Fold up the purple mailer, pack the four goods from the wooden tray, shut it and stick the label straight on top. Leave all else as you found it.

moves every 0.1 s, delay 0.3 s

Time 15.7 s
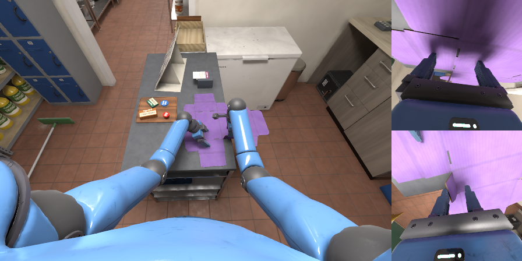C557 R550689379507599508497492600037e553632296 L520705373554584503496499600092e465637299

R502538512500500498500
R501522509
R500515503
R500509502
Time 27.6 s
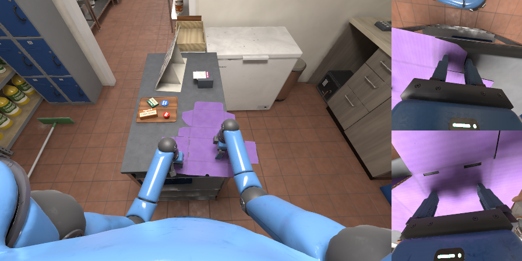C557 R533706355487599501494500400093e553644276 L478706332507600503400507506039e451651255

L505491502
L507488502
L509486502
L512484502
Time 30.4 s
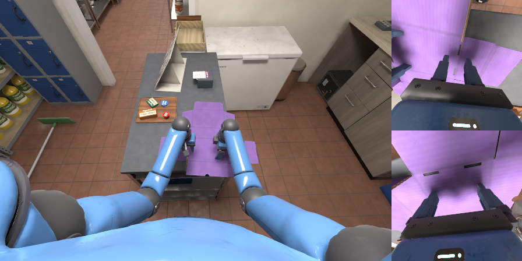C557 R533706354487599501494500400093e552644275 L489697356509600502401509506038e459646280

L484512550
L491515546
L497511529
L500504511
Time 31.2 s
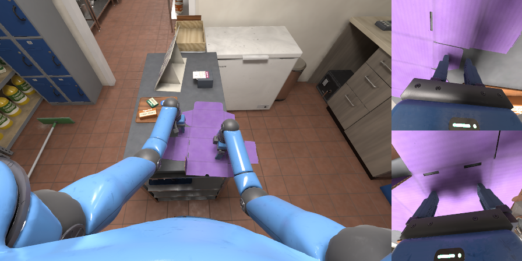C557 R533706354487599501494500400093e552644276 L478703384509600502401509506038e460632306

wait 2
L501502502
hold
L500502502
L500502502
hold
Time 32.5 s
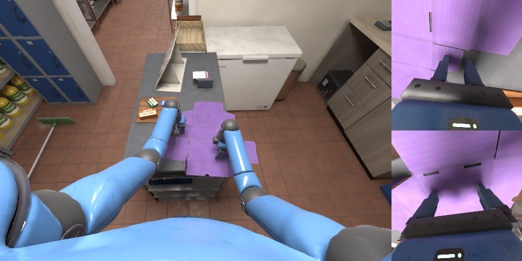C557 R533706354487599501494500400093e552644276 L479706384509600503401509506038e460632306

L510505501
L509504501
L506502501
L504499501
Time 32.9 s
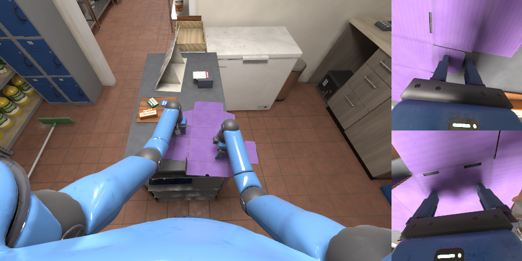C557 R533706355487599501494500400093e552644276 L481706384507600503400507506039e461631307

L504495501
L505492501
L506490501
L509487501
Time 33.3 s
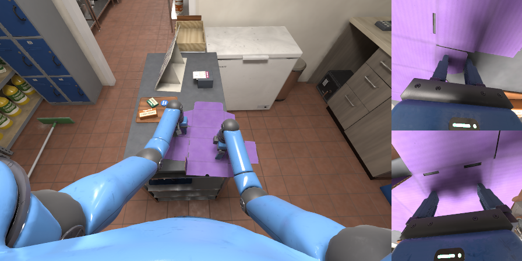C557 R533706354487599501494500400093e553644275 L482705384508600503400508506039e462632306

L512485501
L515485501
L519485500
L525487500501500498500
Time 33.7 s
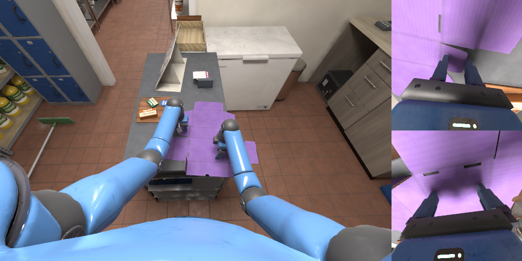C557 R533706354487599501494500400093e553644275 L483699384508600503400507506040e462632305

L531491500502500498500
L538498499503500498500
L541507499503500498500
L539520499503500498500
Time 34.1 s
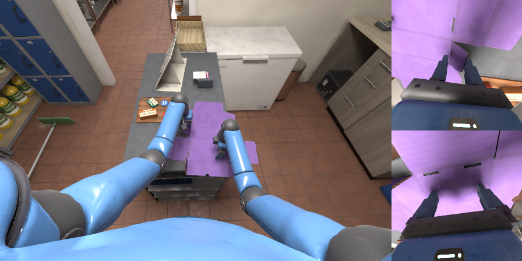C557 R534706355487599501494500400093e553644276 L492691384507600505400507506040e466632305

L532530500503500498500
L520538500
L513534502502500498500
L507523502
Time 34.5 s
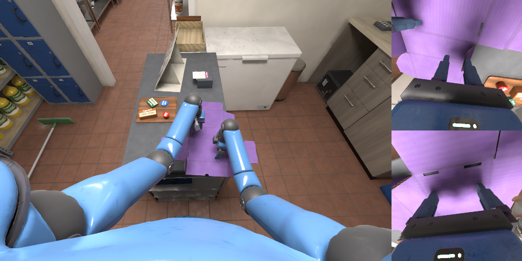C557 R532706355486599501494500400093e551644277 L507694383508599510400507506038e471631305

L503515501
L501509501
L499505500
L493497495498500500500
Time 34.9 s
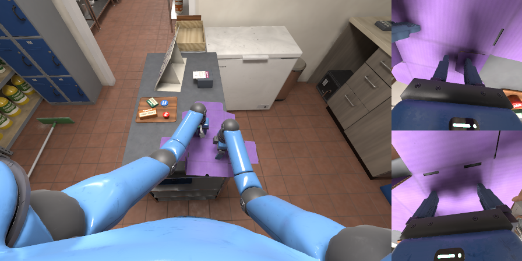C557 R533706355487599501494500400093e552644276 L511704382509599512401509507038e474630305

R500512499 L485488487497500500500
R500503499 L476483478495500500500
R502494498499503500460 L470485471492503500500
R512488495498517500460 L481493476495515501500
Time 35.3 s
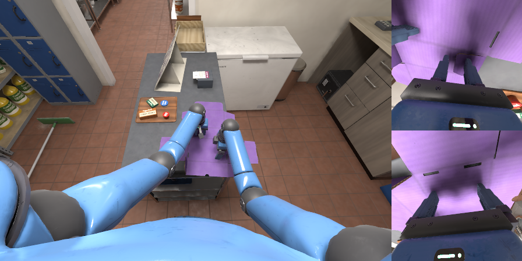C557 R533706354487599501494500400093e552644275 L508701379509599510401509506038e471634300

R523485492498531500460 L496501483500527500540
R528487487497537500500 L504504486502533500540
R528488485496537500460 L505505488503534500540
R526492482496537500467 L505506489503534500540
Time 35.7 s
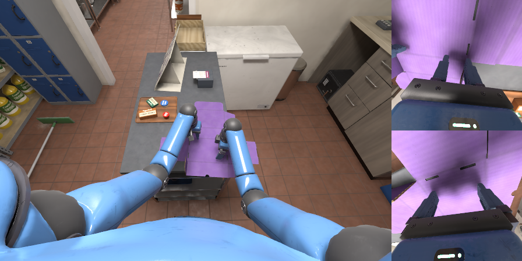C557 R538701351487599502470498405086e554645270 L500698368510599503404509527038e466639291

R524495480496537500500 L504506489503534499540
R521498477496537500500 L504506488503534499528
R519501474496538499500 L504506488503534499500
R517505472496538499500 L504505489503534499500
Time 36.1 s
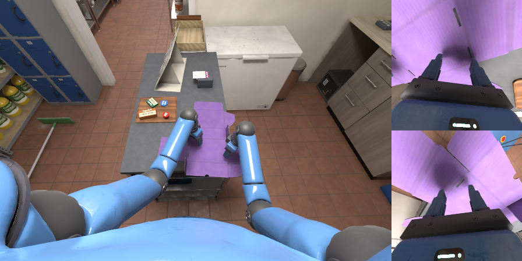C557 R549697343488599504423493437054e557648262 L502700363512599502431507572078e465641288

R515508472496536500500 L504505488503534499500
R510512473497527500500 L504506488504533499500
R506513477498518500500 L504507490504531499500
R503508487499509500500 L502509494502520499500
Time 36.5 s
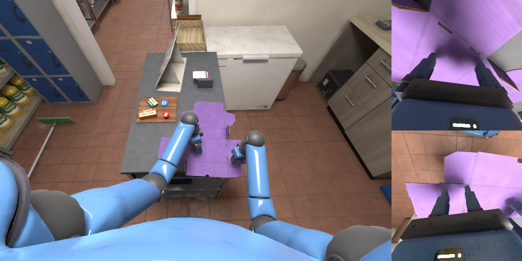C557 R557699332491599504401491489038e558650250 L504702358513599500476504597094e465643285

R501503496 L501511498
L500511500
L500511500
L500513500
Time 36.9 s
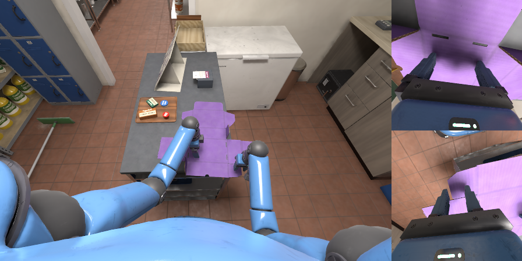C557 R559702325491600504401491506038e557651244 L505706356514599499507500600093e464644283

L500514500
hold
hold
hold
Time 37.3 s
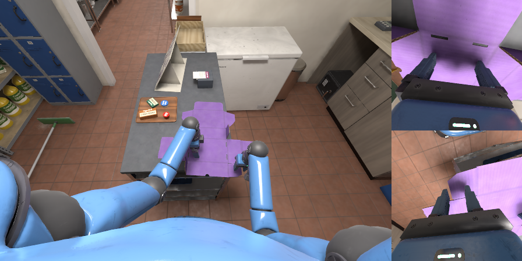C557 R559702326491600504401491506038e558651245 L505706357514599499507500600093e465643285

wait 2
R500502504
R500502506
hold
L500514500
hold
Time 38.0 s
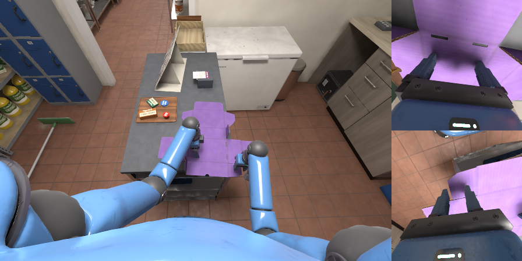C557 R559703327491600504401491506038e558651246 L505706357514599499507500600093e465644285

hold
R503502502
R504503502
R502508502
R499512502
R497511502
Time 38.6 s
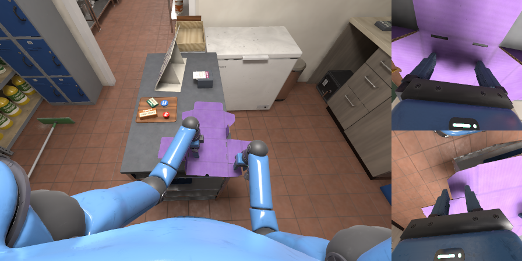C557 R560703327491600504401491506038e558651246 L505706357514599499507500600093e465644285

R496507503
R493503503
R491503503
R493502503
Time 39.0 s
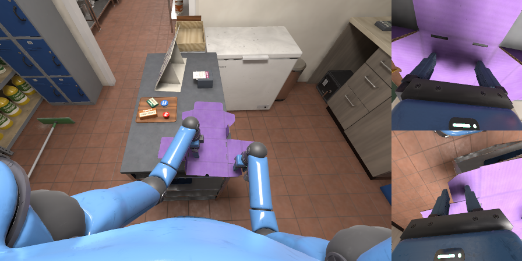C557 R559706327491600504401491506038e558651246 L505706357514599499507500600093e465643285

R495501503
R495497503
R495494503
R494491503
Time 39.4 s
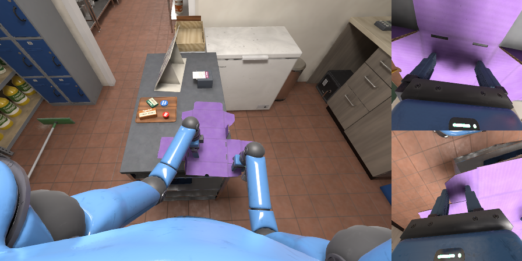C557 R557706327492600504401492506040e557651246 L504706357513599499507500600093e464644285

R493489503
R491486504
R488485504
R485485504
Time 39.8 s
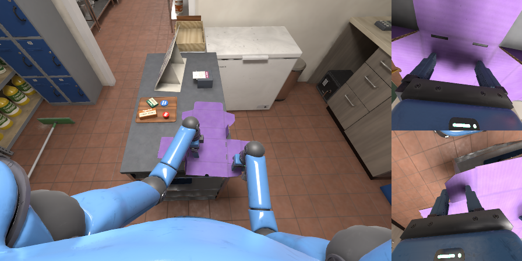C557 R557703327493600504400493506041e557651246 L504706357513599499507500600093e464643285

R481486505
R475487505
R472489505
R468494504
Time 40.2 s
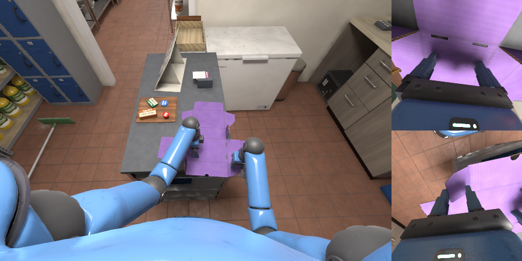C557 R553696327493600504400493506040e557651247 L505706357513599499507500600093e464643285

R465500504
R466510504
R470518504
R478525504
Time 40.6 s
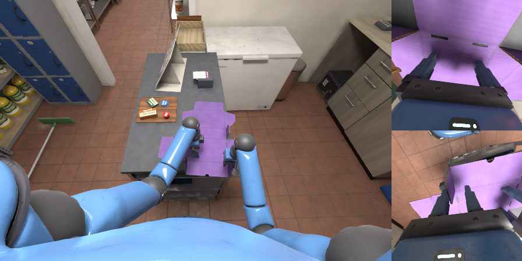C557 R540691328492600504401492506039e556651249 L505706357514599499507500600093e465643285

R486528504
R494523503
R499515502
R501508502
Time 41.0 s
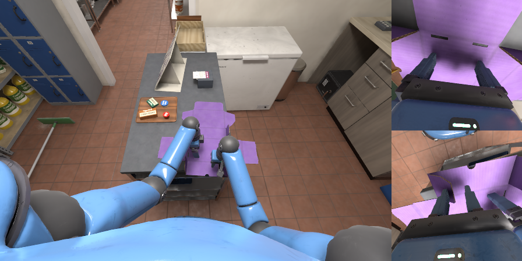C557 R528700328492600504401492506038e555651250 L505706357514599499507500600093e465643285

R502505502
R507496502499500500500
R513484502
R516474503
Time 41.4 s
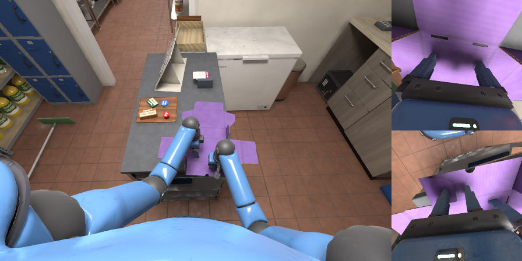C557 R527704329492600504401491506038e554651251 L505706357514599499507500600093e465643286

R517472504500499500500
R513479504502494499500
R509488504504487499540 L500513499
R508492504504476498540 L500505499
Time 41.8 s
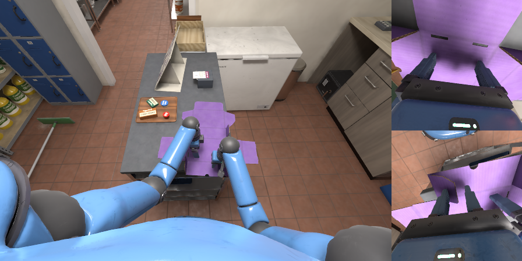C557 R533695328492600504401491505038e555651250 L505706357514599499507500600093e465643285

R508492503505466496540 L503496499
R508492502505463494540 L520491498499499496500
R508493498505462494540 L537490496500499492500
R509493496504462494530 L541497495500499493500
